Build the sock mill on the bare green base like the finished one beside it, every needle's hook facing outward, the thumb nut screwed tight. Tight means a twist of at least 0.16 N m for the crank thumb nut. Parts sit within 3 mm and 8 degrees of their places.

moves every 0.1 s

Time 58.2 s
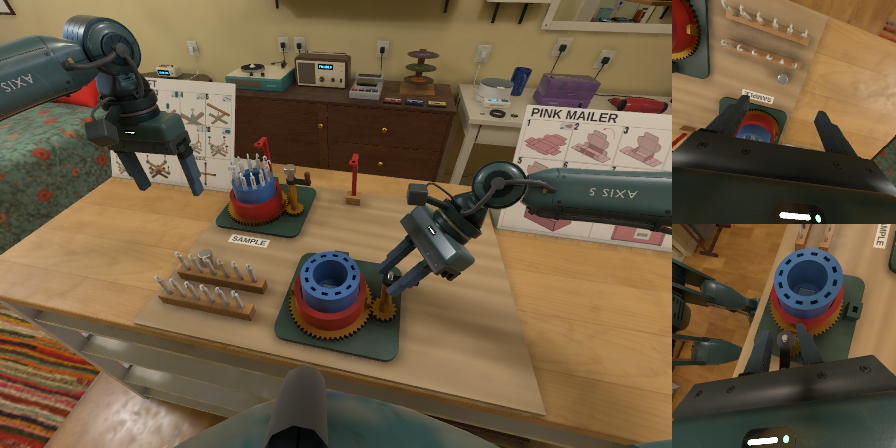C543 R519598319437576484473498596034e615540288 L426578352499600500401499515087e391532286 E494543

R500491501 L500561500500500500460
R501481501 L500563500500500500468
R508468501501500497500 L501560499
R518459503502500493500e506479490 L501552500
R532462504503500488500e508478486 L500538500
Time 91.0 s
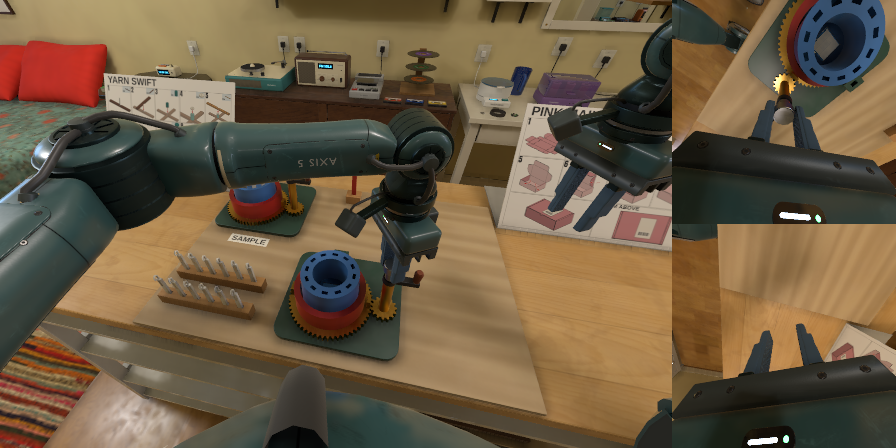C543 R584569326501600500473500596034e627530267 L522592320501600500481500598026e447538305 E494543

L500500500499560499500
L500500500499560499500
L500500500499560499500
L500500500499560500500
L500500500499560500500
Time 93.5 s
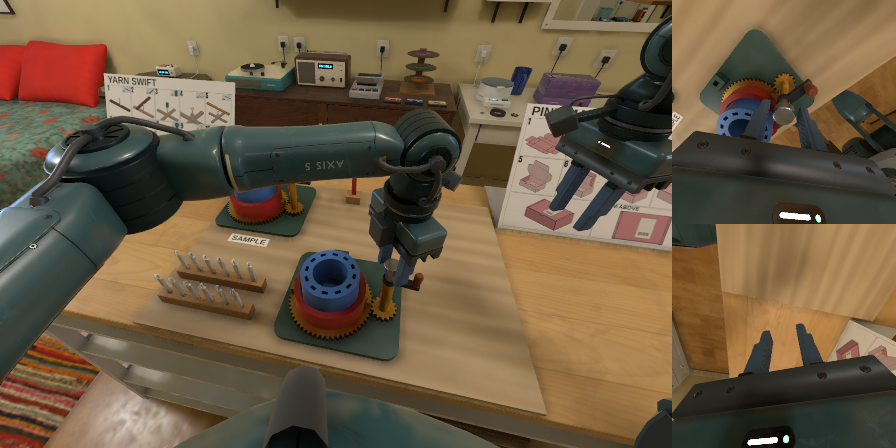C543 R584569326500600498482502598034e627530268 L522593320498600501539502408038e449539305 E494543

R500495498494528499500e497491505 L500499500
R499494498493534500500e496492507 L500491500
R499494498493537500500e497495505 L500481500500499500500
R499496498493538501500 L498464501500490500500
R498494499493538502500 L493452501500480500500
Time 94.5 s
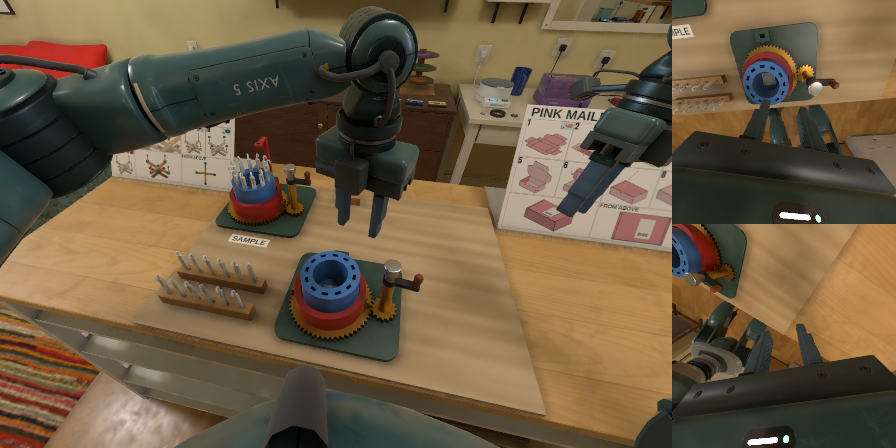C543 R582565325476596486587528541034e627530267 L505572324499600500590501456038e434528304 E494543

R497505502497537507500 L462515508499459500500
R497505502498534507500 L463516509500459500500
R498505502499529506500 L464517508500458501500
R499506502500520503500 L465517508500458501500
R500507501500511502500 L464516508501459500500
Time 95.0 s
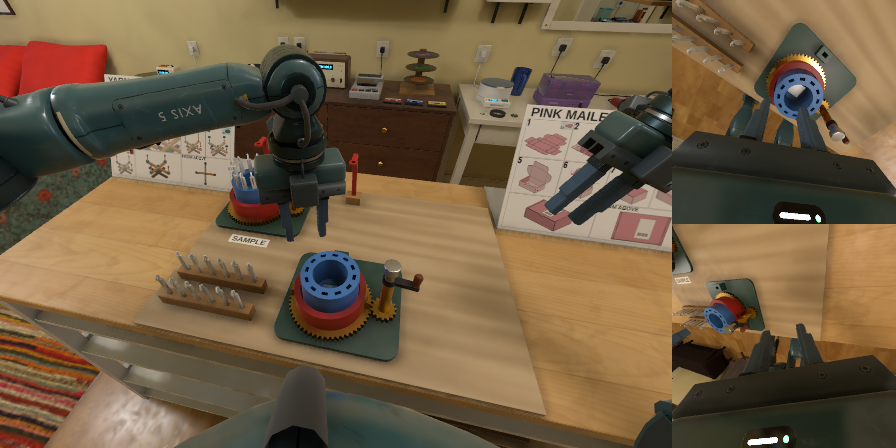C543 R581568326462592501592538489034e630536259 L486580328500600499595501530038e416532301 E494543

R500505500500504501500 L463517508500459500500
L462519508500459500500
L462522509500459501500
R500500500500500500500 L461526509500460501500
L465531508500463501500
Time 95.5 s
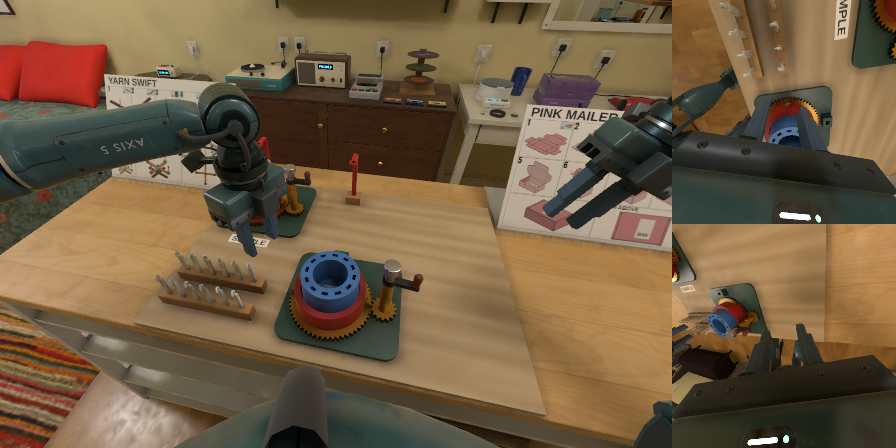C543 R581569326461592502591539486034e631536258 L466591332500600499550500587038e401538294 E494543

L472533506500469500500
L483528504500480500500
L493519502501491500500
L499509500
L500503500
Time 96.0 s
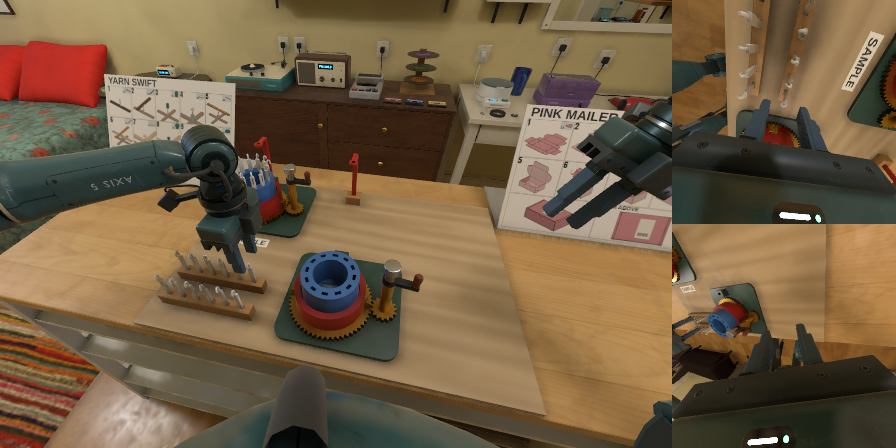C543 R581569326461592502591539486034e631536258 L457603334501600500520500598038e396544291 E494543

hold
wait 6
L501502500500501501486
L500506500
L500514500
L499520500
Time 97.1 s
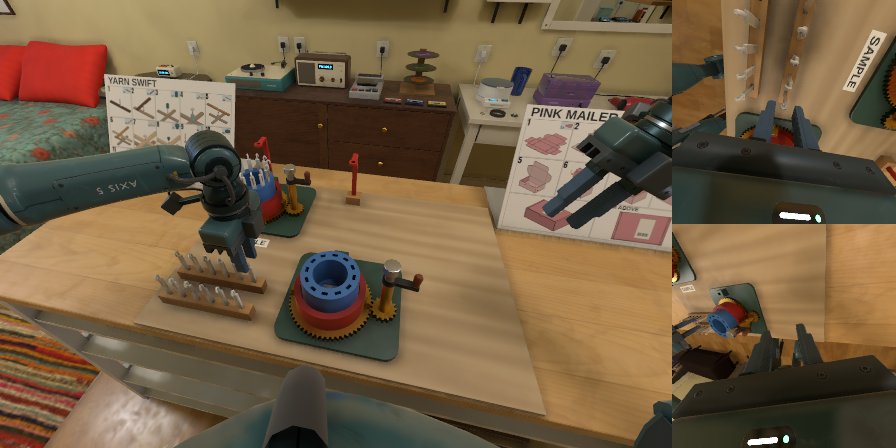C543 R581569326461592502591539486034e631536258 L457606334500600500521500598024e396545291 E494543

L500520500
L500515500
L500508500500501500500
L500503500
hold
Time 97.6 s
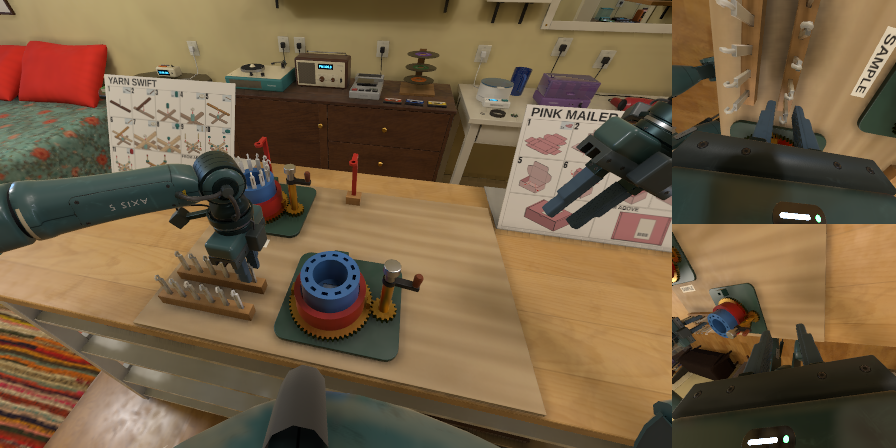C543 R581569326461592502591539486034e631536258 L457613334500600500522500597024e397548291 E494543

hold
hold
L500500500500500500476
hold
hold
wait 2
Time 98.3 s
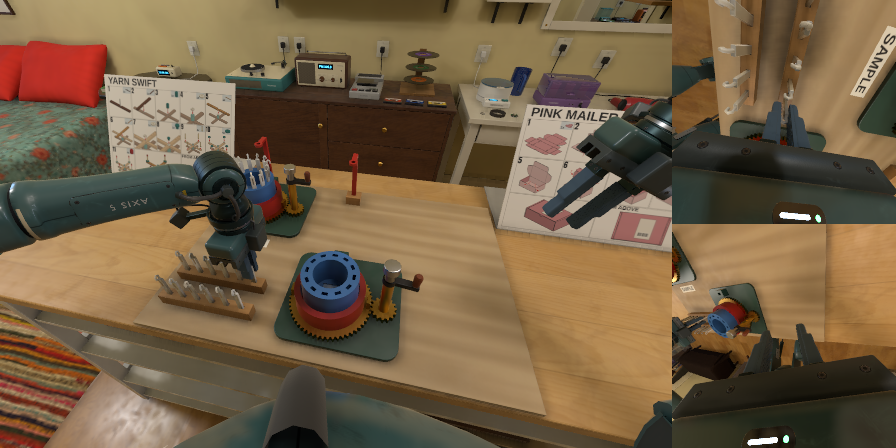C543 R581569326461592502591539486034e631536258 L457613335500600500522500597009e397548291 E494543

hold
L500494500
L500485500
R500500500 L501469500500495500500e498481500
L502453499500488500500
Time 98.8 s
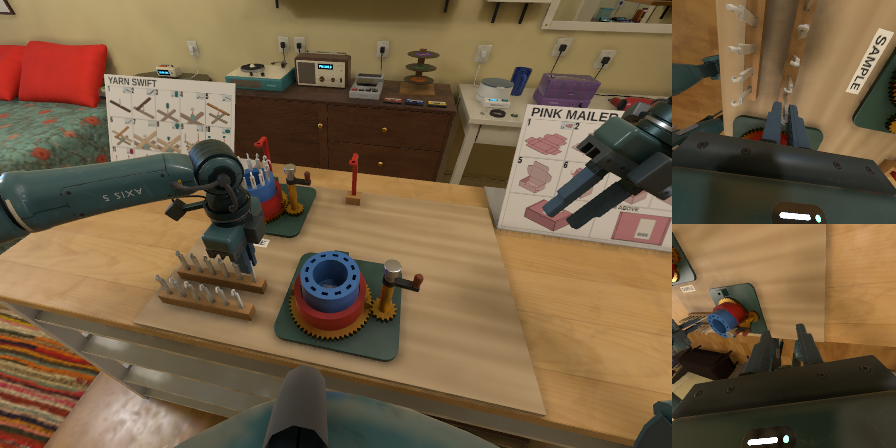C543 R581569326461592502591539486034e631536258 L458606335500600500520500598009e396544291 E494543

L510445498500478500500
L522446496500467500500
L534457493500460501500
L542469491500457501500
L547481490501456501500
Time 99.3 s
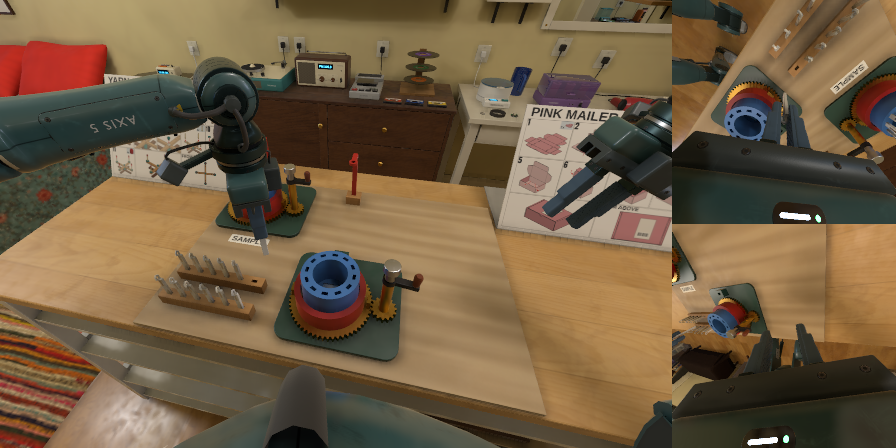C543 R581569326461592502591539486034e631536258 L471582332499600500462499592009e405532296 E494543

L549489490501456501500
L551495489501457501500
L552498488501458501500
L551501488501462500500
L546505490500468500500
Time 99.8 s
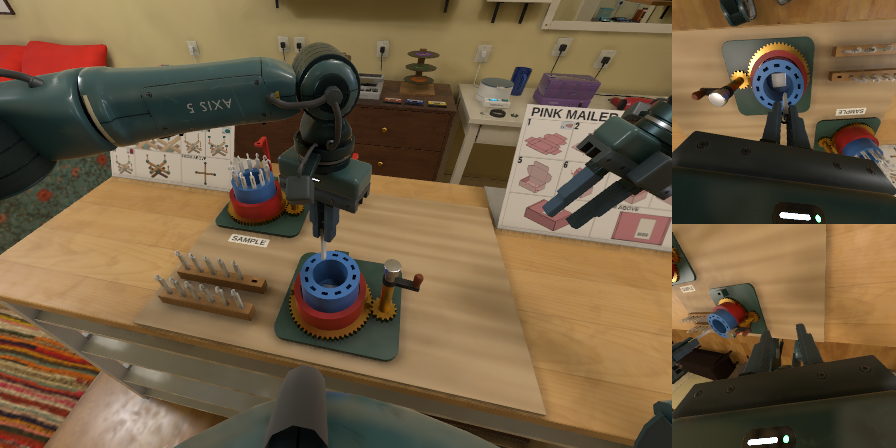C543 R581569326461592502591539486034e631536258 L497579326497600501409497541009e427527303 E494543

L535509493500477500500
L520513496500488500500
L509512498500495500500
hold
hold
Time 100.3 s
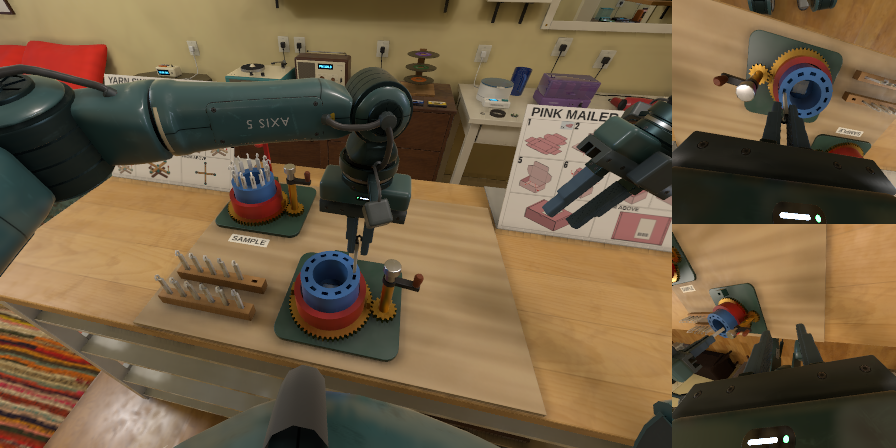C543 R581569326461592502591539486034e631536258 L508584323497600500402497520009e437529304 E494543

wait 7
L499501500
hold
hold
hold
L500504499501500499500
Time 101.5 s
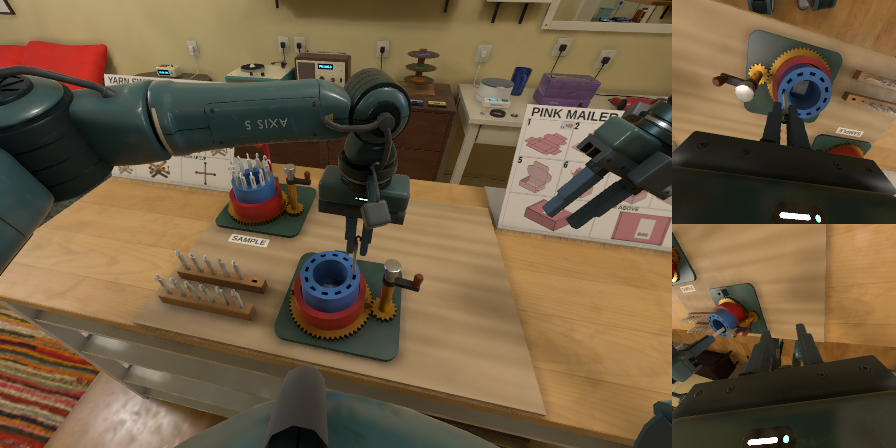C543 R581569326461592502591539486034e631536258 L507584323497600500402497520009e436529304 E494543

L500509498
L499510498
L499510499
L500512500
L500515500
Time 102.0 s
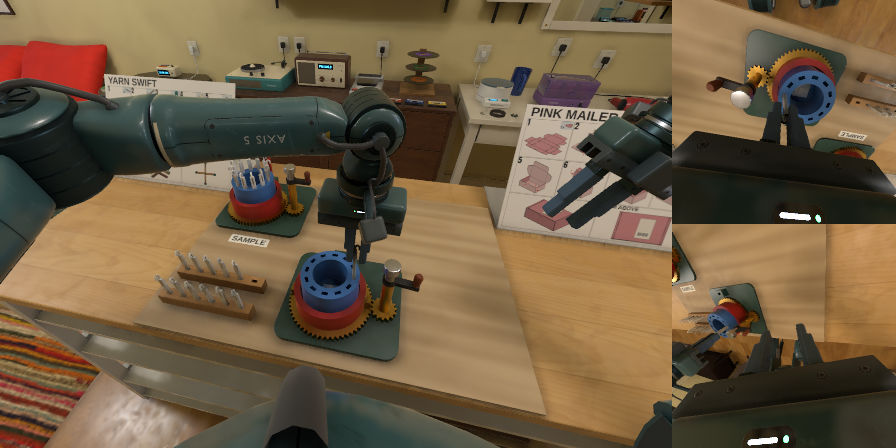C543 R581569326461592502591539486034e631536258 L507589323498600501402498520009e435532305 E494543

L500518500
L500522500
L500523500
L500520500
hold
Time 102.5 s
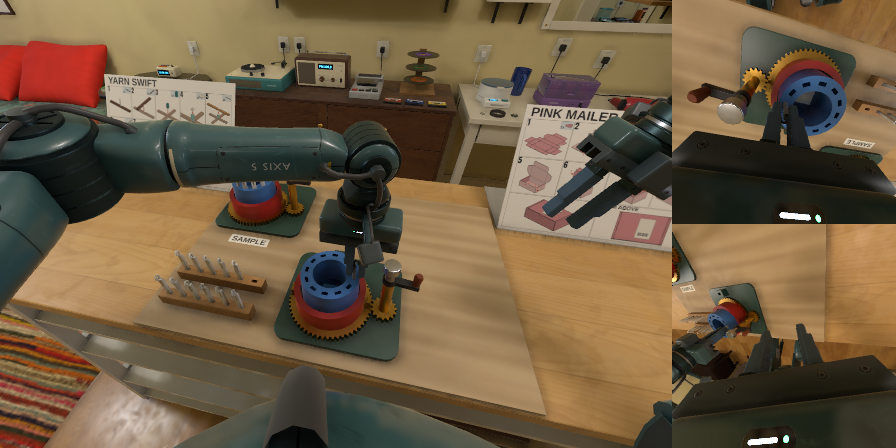C543 R581569326461592502591539486034e631536258 L507597323498600501402498520009e436536305 E494543

L500505500
L500504500
hold
hold
L500504500500500500515
hold
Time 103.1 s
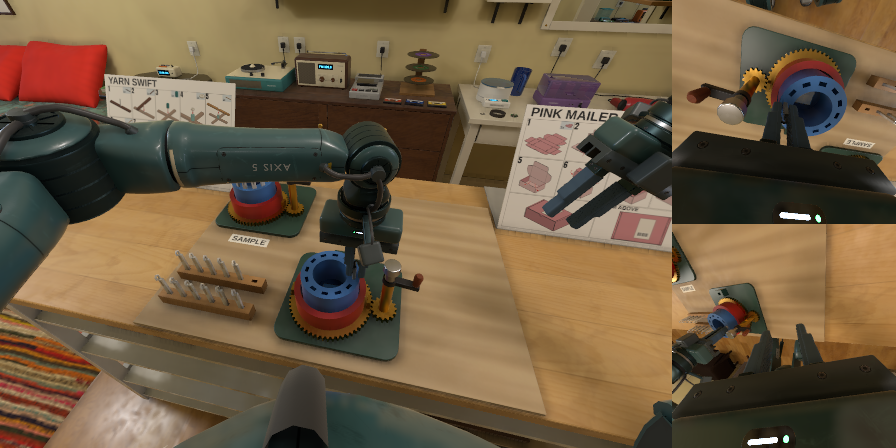C543 R581569326461592502591539486034e631536258 L507597323498600501402498520010e436536305 E494543

hold
L500500500
hold
hold
L500498500
L500490500
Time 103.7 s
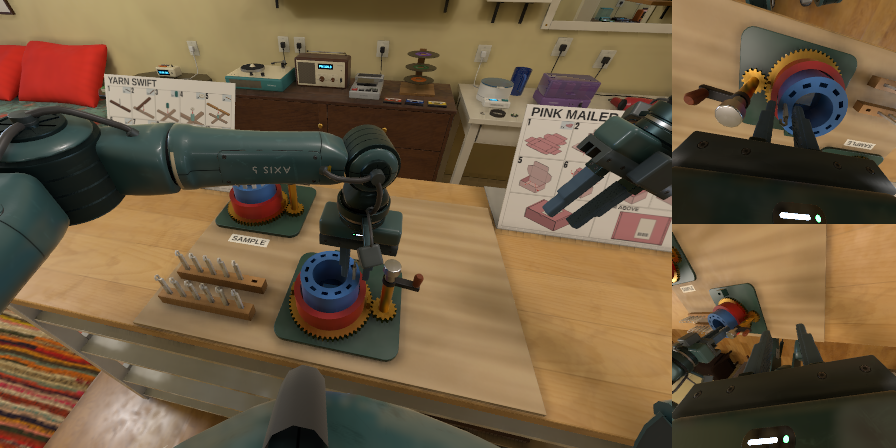C543 R581569326461592502591539486034e631536258 L507598323498600501402498520024e435536305 E494543

L500478500500501500500
L500461500
L498446501500503500500
L491440500500511500500
L481441499500519500500
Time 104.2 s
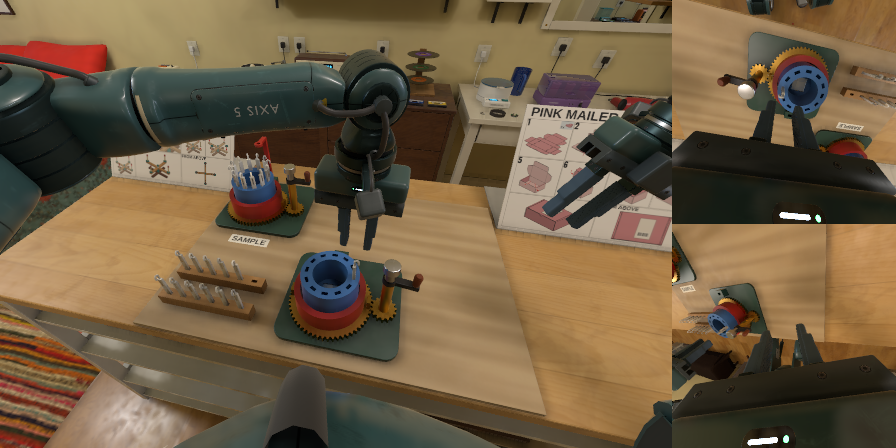C543 R581569326461592502591539486034e631536258 L506576323498600502404498527024e434526304 E494543

L466452498499524499500
L452464498499527499500
L442477498500530500500e449495485
L438489497500532500500e446494479
L437499496499533500500e445499475
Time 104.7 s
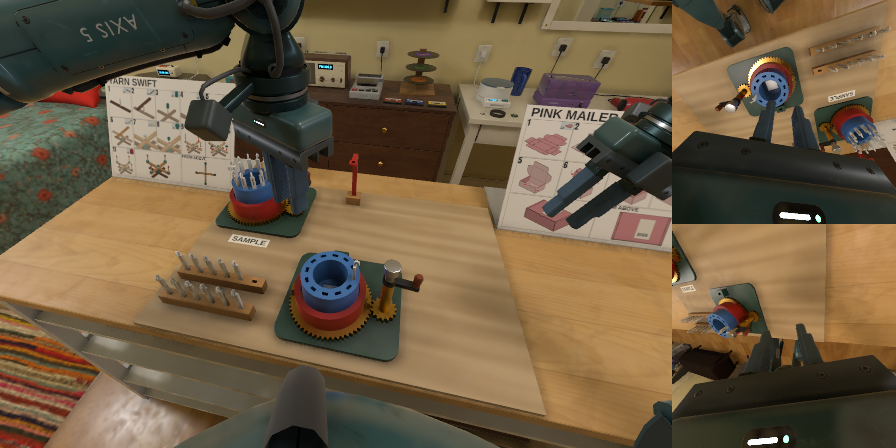C543 R581569326461592502591539486034e631536258 L481559322500600502429498570024e411520296 E494543

L438509496499534500500e448511474
L446526497499534500500e454523476
L456541498499533500500
L472553498499532501500
L486560499499531501500
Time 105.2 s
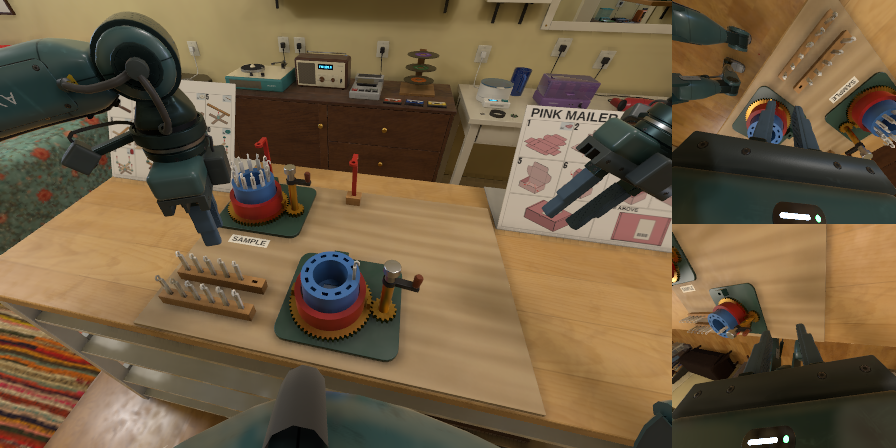C543 R581569326461592502591539486034e631536258 L455575320500600501481499598024e390531285 E494543

L496563499499528500500
L499563500500524500500
L500559500500517500500
L500553500500511500500
L501538500
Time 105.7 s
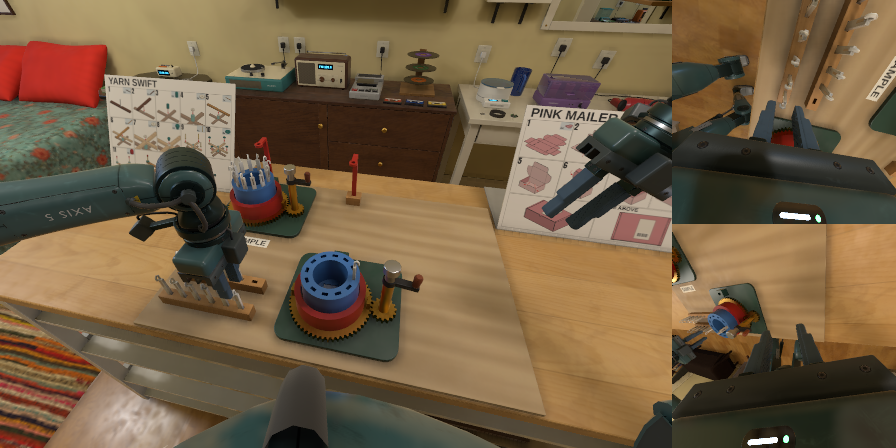C543 R581569326461592502591539486034e631536258 L454607320500600499519501598024e388547284 E494543

L501524500
L500511500
hold
hold
hold
hold
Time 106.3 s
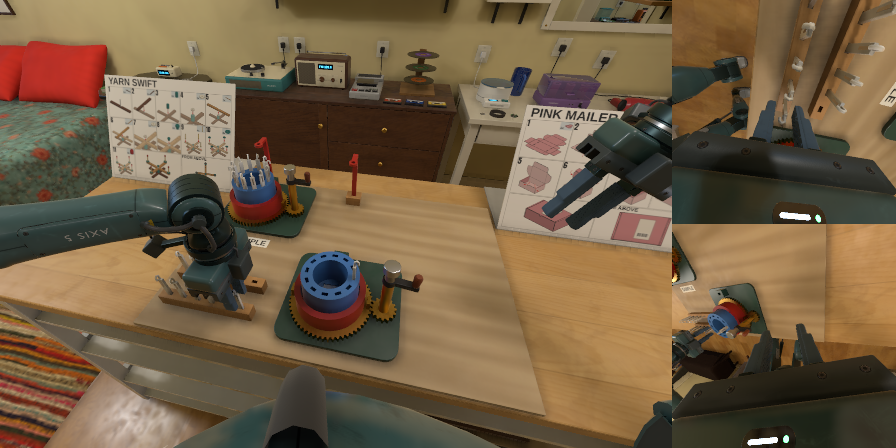C543 R581569326461592502591539486034e631536258 L454613320500600500520500598024e389550284 E494543

L500499500500500500476
hold
L500500500
hold
hold
hold
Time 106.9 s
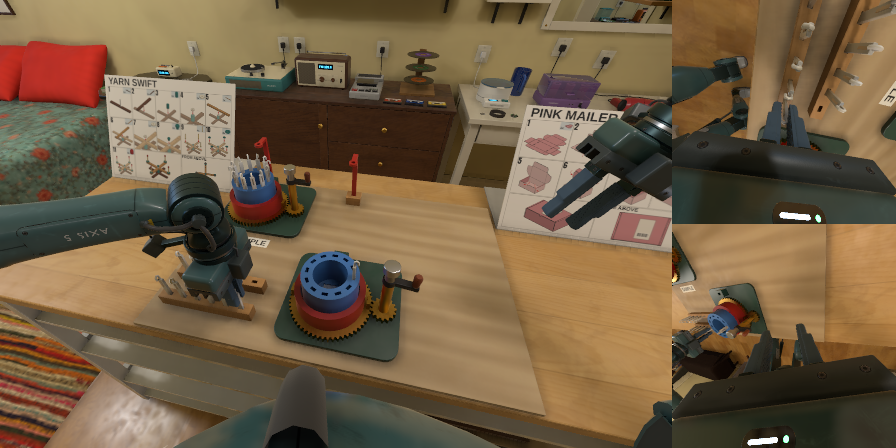C543 R581569326461592502591539486034e631536258 L454613320500600500520500598009e389550284 E494543

L500495500
L500486500
L501471500500497500500
R500500500 L502454500500491500500
L507444501500483500500
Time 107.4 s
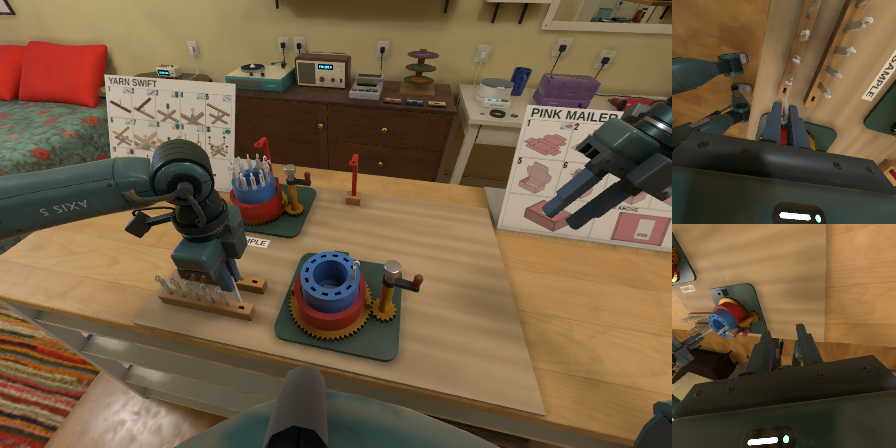C543 R581569326461592502591539486034e631536258 L455598320500600500511500599009e388545284 E494543

L515442503500473500500
L525446505500465501500
L534451506500460501500
L540459507501459501500
L544465508501458500500
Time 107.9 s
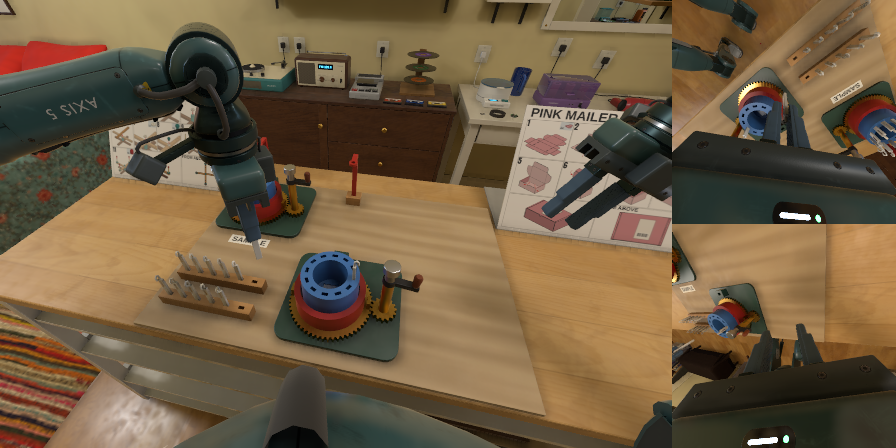C543 R581570326461592502591539486034e631536258 L471572323499600501447499585009e400531293 E494543

L545470509501458500500
L546472509501457501500
L549477509500457501500e550475512
L552484509500458501500
L549501508501458501500
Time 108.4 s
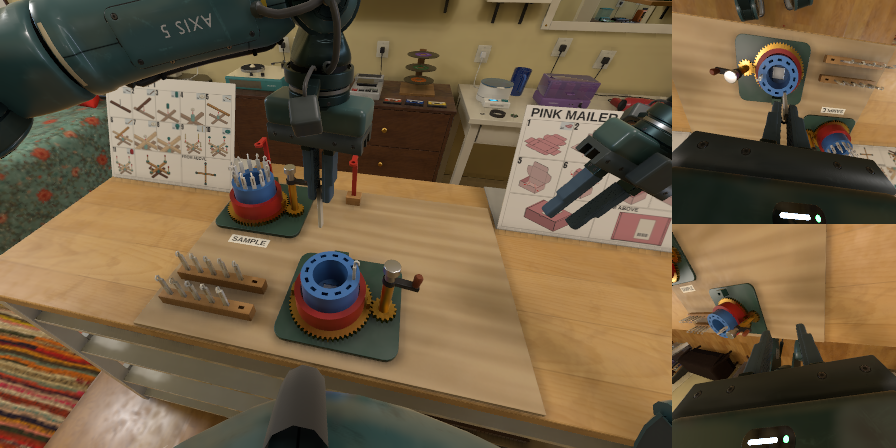C543 R581569326461592502591539486034e631536258 L497560327497600500403498524009e426519301 E494543

L541525507501459501500
L527544505501463500500
L513551502501470500500
L504544500500479500500
L500530500500488500500
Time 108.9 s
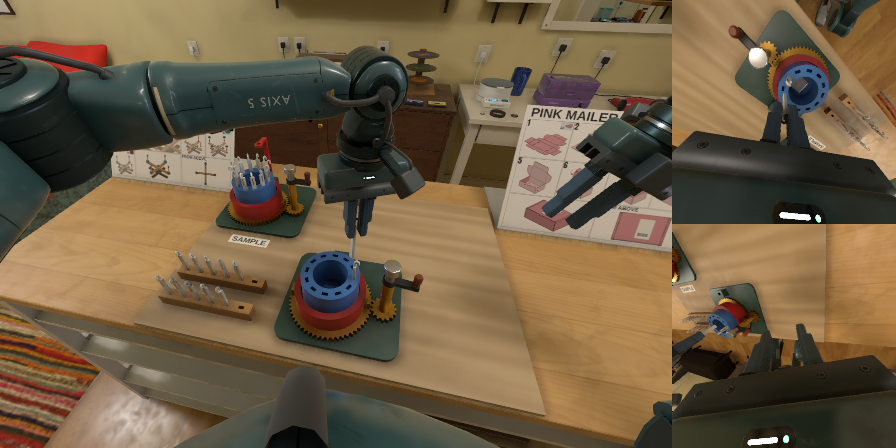C543 R581569326461592502591539486034e631536258 L507581329497600499405497470009e438526304 E494543

L499516500
hold
L500501500
hold
L500500500
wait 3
L501504499500499499500
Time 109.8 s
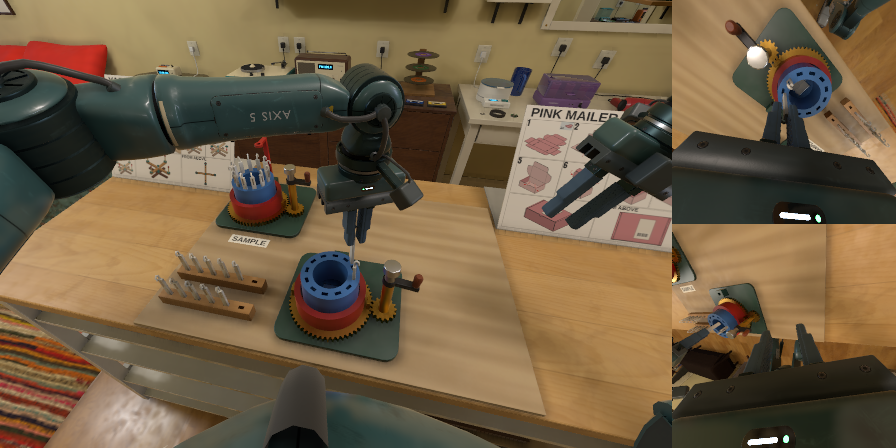C543 R581569326461592502591539486034e631536258 L507584329497600499405497469009e437528304 E494543

L502508498501499499500
L501509499
L501509500
L500511500
L500515500
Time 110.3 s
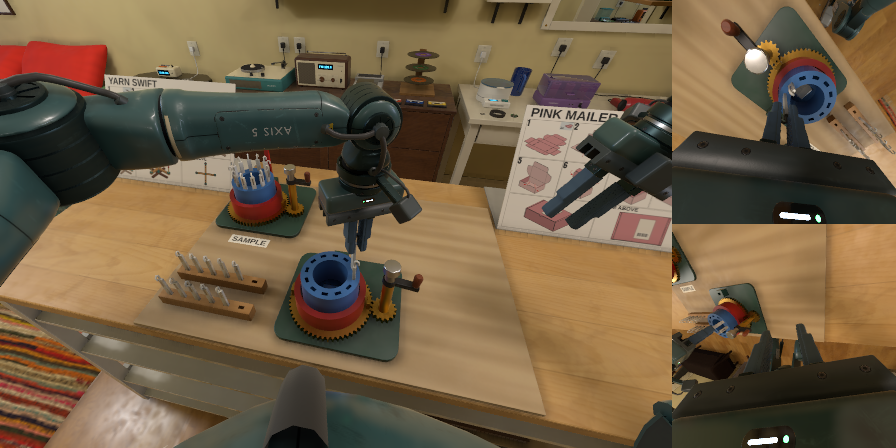C543 R581569326461592502591539486034e631536258 L507589329498600500405498468009e437530305 E494543

L500519500
L500524500
L500526500
L500523500
hold
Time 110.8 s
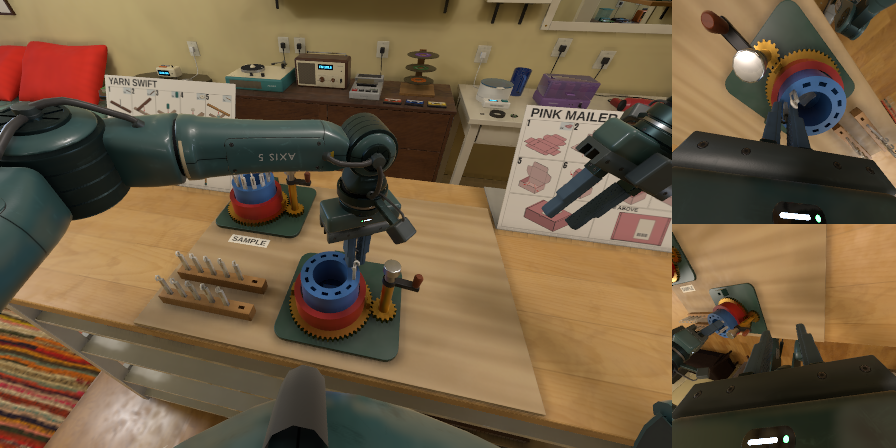C543 R581569326461592502591539486034e631536258 L507597329498600500405498468009e437535305 E494543

L500505500
hold
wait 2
L500503500500500500515
hold
L500503500
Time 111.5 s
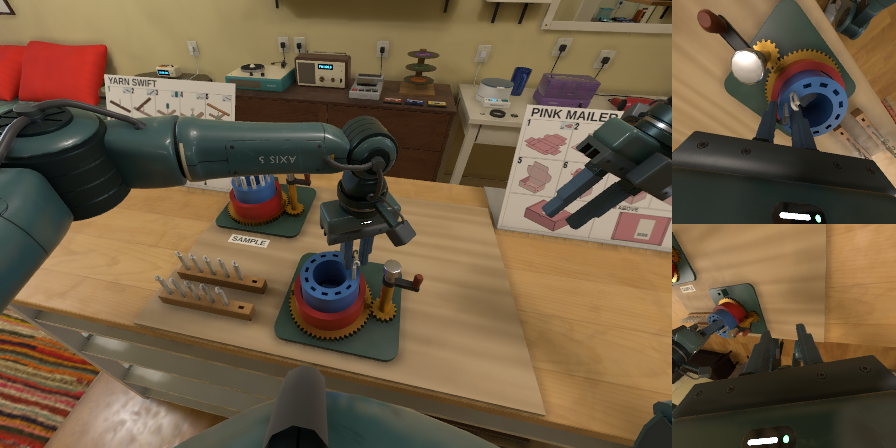C543 R581569326461592502591539486034e631536258 L507598328498600500405498468024e437535305 E494543

hold
hold
hold
L500495500
L500486500
L500472500
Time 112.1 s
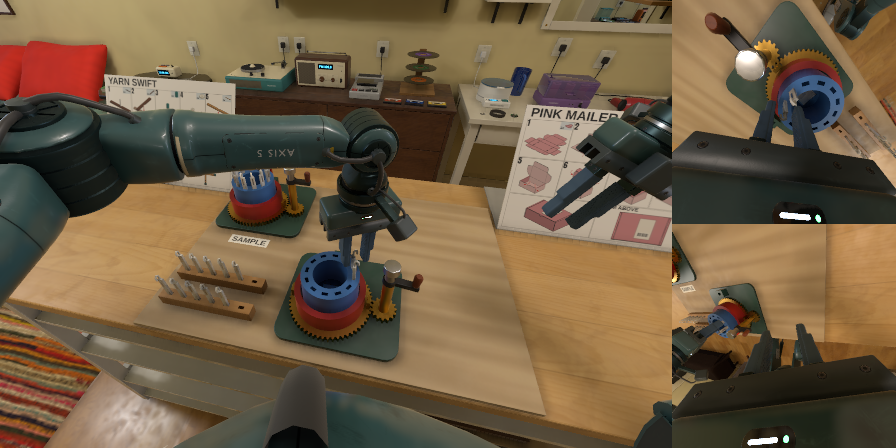C543 R581569326461592502591539486034e631536258 L507594328498600500405498468024e437534305 E494543

L500457501500501500500
L496446501500507500500
L490442501500516500500
L479447503499525499500
L466456505499530499500
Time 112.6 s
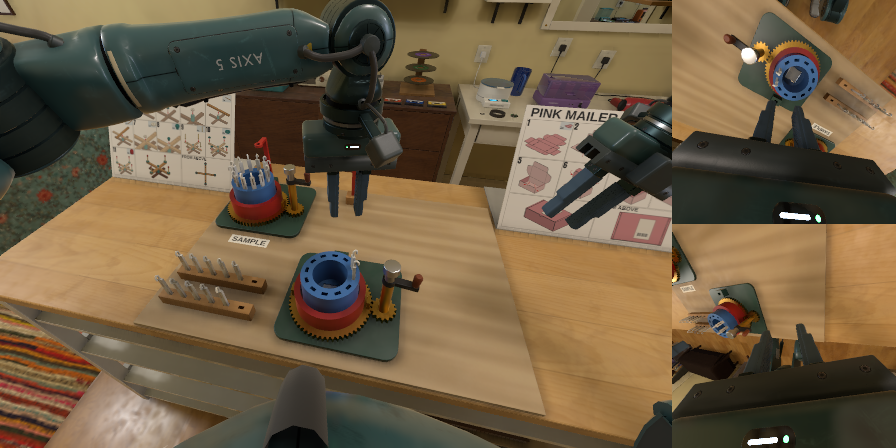C543 R581569326461592502591539486034e631536258 L503569329498600501401498489024e433522303 E494543

L453468507500533500500
L445480507500536500500
L441489508500538500500
L441495508499540499500e454499482
L442502508499541499500e456501480
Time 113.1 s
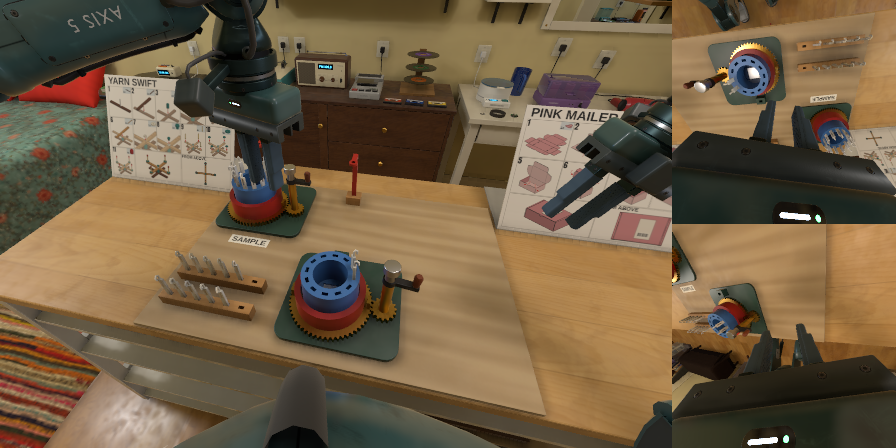C543 R581569326461592502591539486034e631536258 L472559333500600501419500558024e411520296 E494543

L443511507500541500500e459510481
L450526506500541500500e465520484
L461540506500540500500
L474551504499539500500
L486556501499536500500
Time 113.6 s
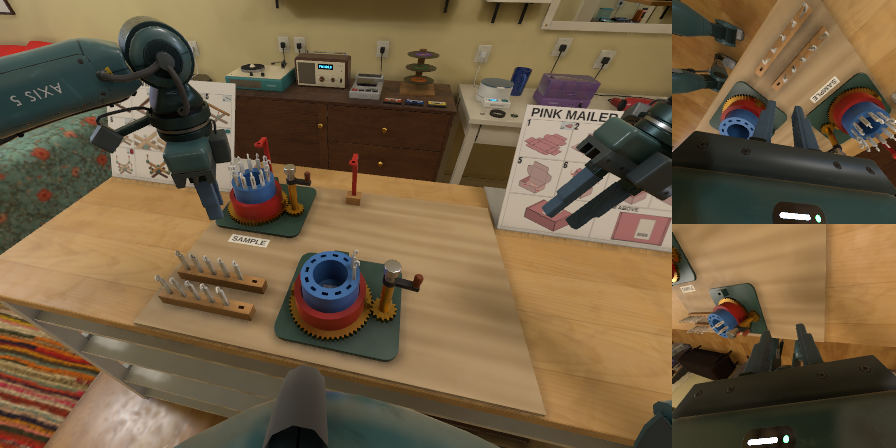C543 R581569326461592502591539486034e631536258 L451577336501600500477500597024e394530288 E494543

L495560500500534500500
L499561500500531500500
L500557500500524500500
L500552500500514500500
L500541500500507500500
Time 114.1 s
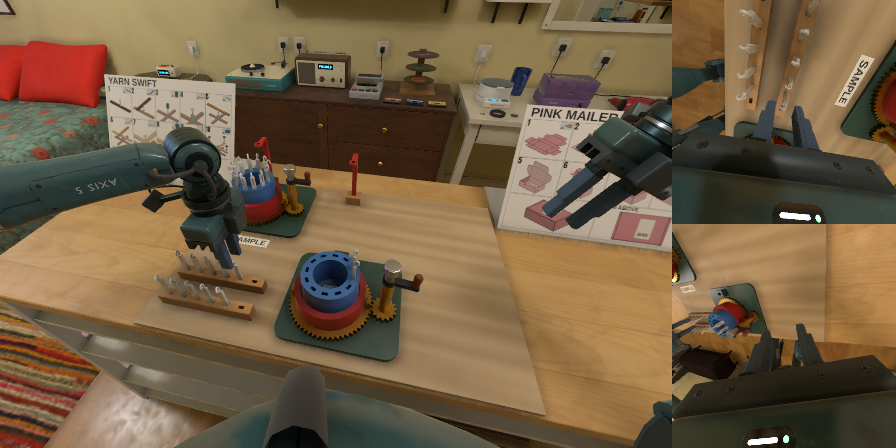C543 R581569326461592502591539486034e631536258 L450607336500600499519501598024e392545288 E494543

L500528500
L501514500
L500506500
L500501500
hold
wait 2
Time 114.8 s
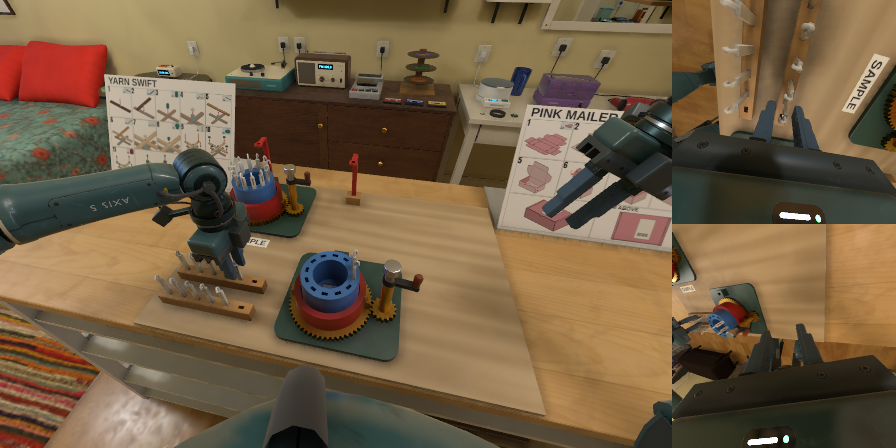C543 R581569326461592502591539486034e631536258 L450613336500600500520500598024e393548288 E494543

L500499500500500500476
hold
L500500500
hold
hold
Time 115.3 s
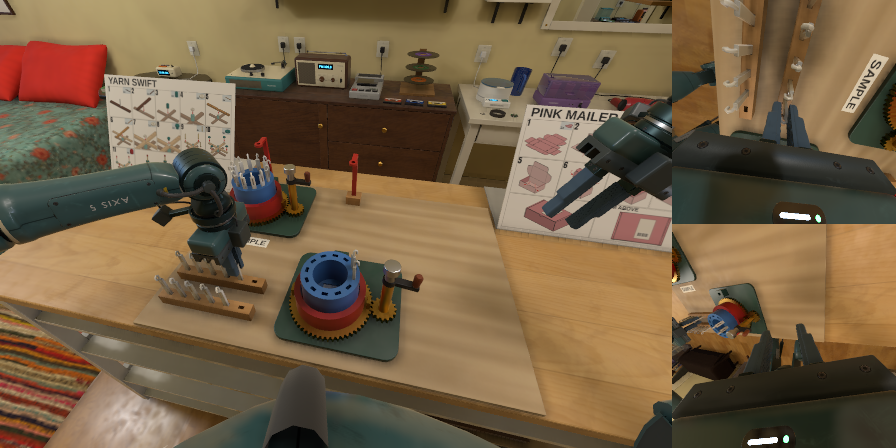C543 R581569326461592502591539486034e631536258 L450613336500600500520500598009e393548288 E494543

hold
L500495500
L500486500
L501470500500499500500
L501453499500497500500
L510446497500491500500
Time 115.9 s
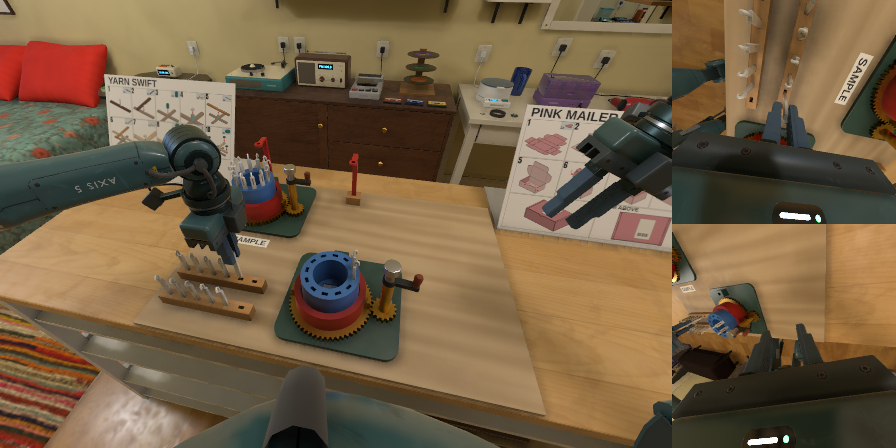C543 R581569326461592502591539486034e631536258 L450601336500600500518500598009e392543288 E494543

L525450492500482500500
L540461487501475501500
L551473484501470501500
L557482482501467500500
L559489481501466500500
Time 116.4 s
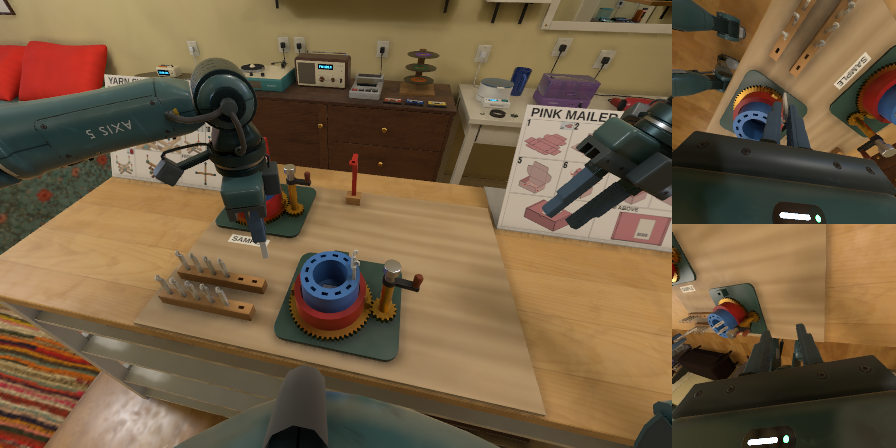C543 R581569326461592502591539486034e631536258 L471582329499600501473499596009e404534296 E494543

L558492481501467500500
L556494481500469500500
L552498483500474500500
L545503485501480500500
L533508489501486500500
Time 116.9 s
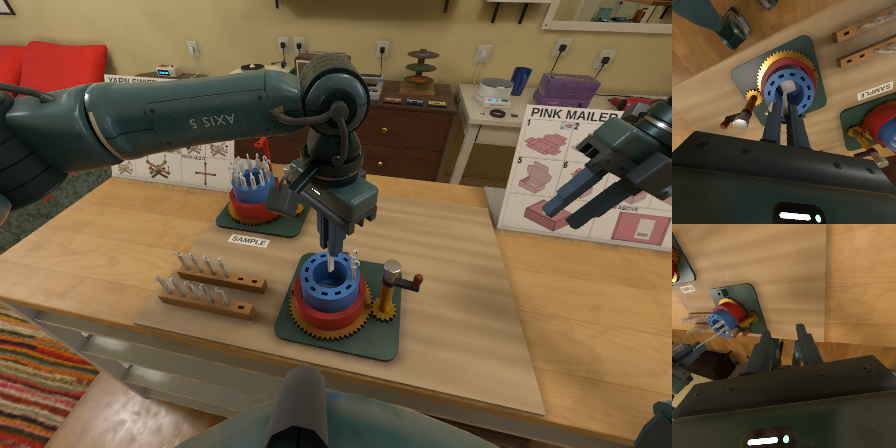C543 R581569326461592502591539486034e631536258 L500580320498600502430497572009e427531303 E494543

L519511494500492500500
L508510498
L502505500500499500500
L500501500
hold
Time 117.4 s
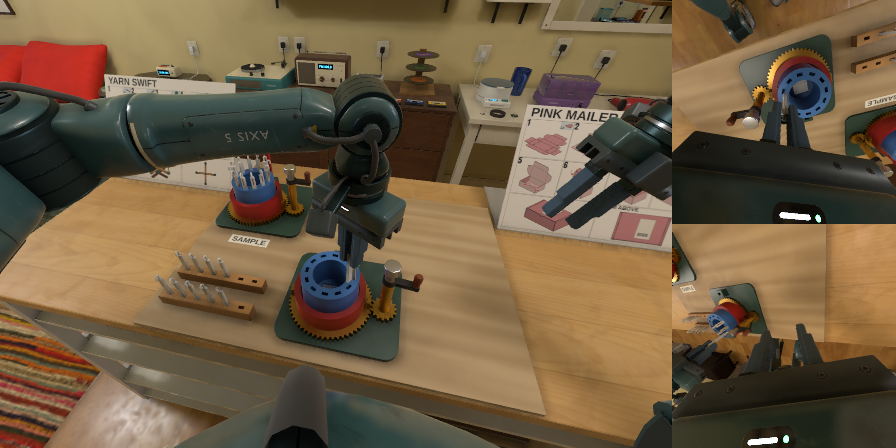C543 R581569326461592502591539486034e631536258 L505584318498600502425497566009e432532304 E494543

hold
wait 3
L500505499
L500509498500500499500
L500510499
L500509500
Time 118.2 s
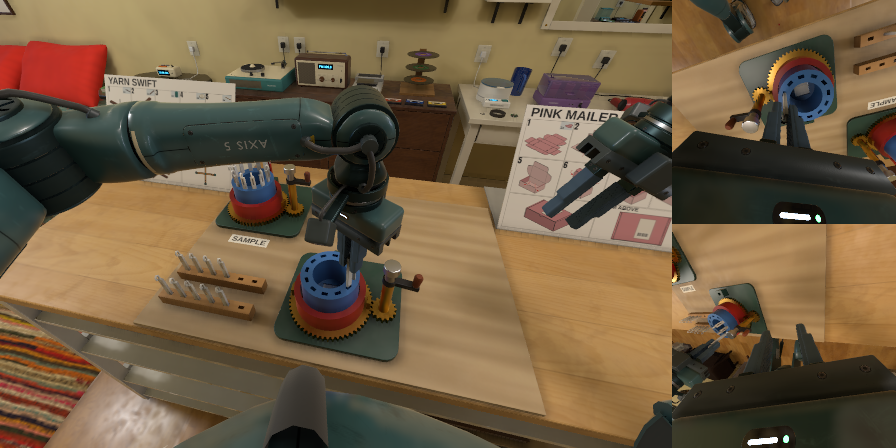C543 R581569326461592502591539486034e631536258 L505586318499600502425498566009e431534305 E494543

L500512500
L500515500
L500519500
L500524500
L500525500
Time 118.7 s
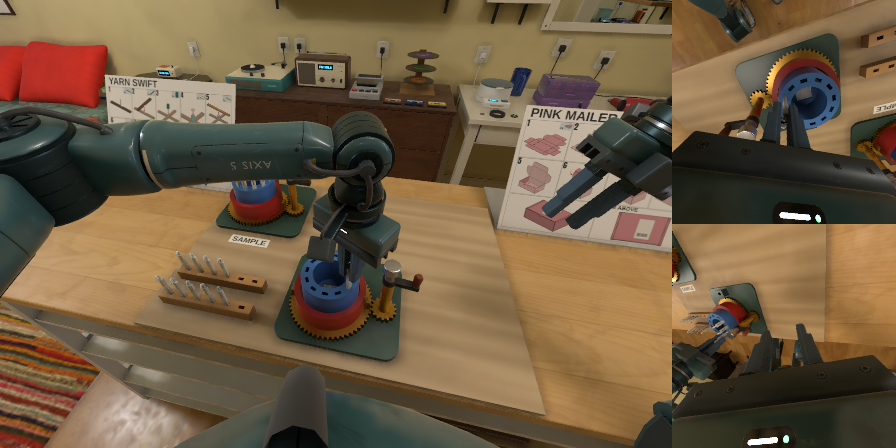C543 R581569326461592502591539486034e631536258 L505593318499600502425497566009e431537305 E494543

L500522500
hold
L500505500
hold
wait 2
L500503500500500500515
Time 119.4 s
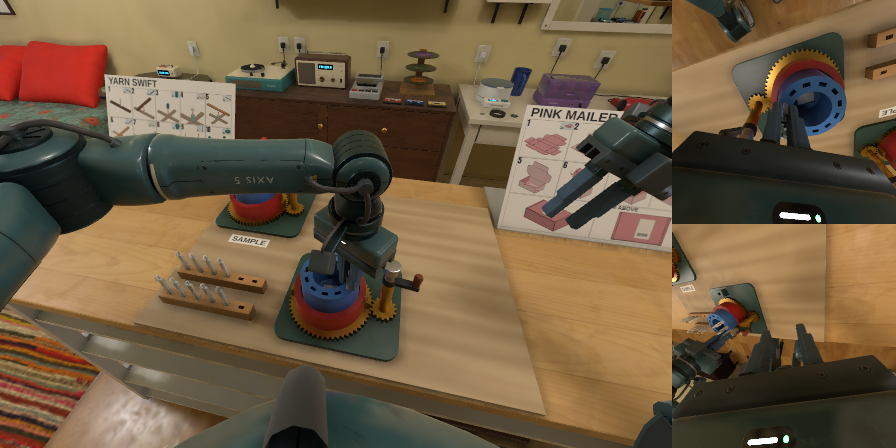C543 R581569326461592502591539486034e631536258 L505597318499600502425497566009e431539305 E494543

hold
hold
hold
hold
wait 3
L500495500
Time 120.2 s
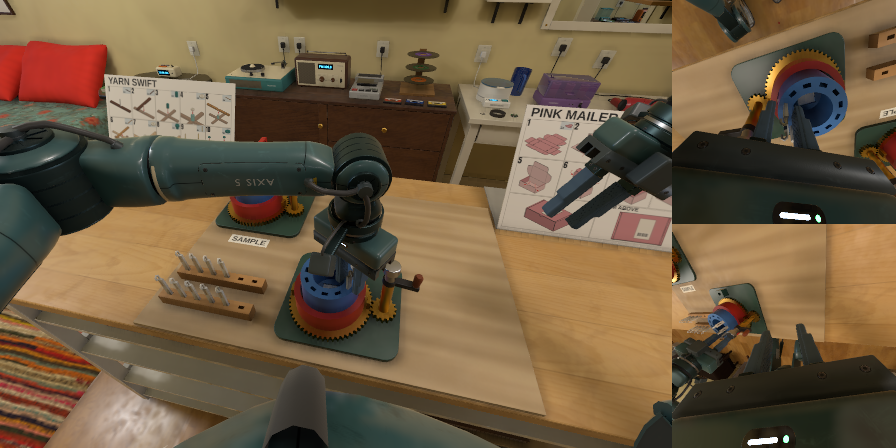C543 R581569326461592502591539486034e631536258 L505598318499600502425497566024e431540305 E494543

L500487500
L500473500
L500458500
L496446501500504500500
L490443501500510500500
